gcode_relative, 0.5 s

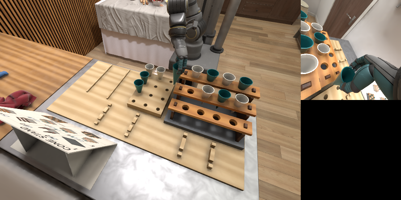R 461 16 257, 0 -1 -100, 88 47 0, 40, tips 13 10 104, 18 63 105, 3 63 105. Base. Camera 955 96 636, -59 -24 -77, -39 92 1

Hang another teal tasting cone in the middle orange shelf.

G91 G1 X-3.1 Y53.5 Z-11.1 A0.2 B0.0 C-0.1 S25.4
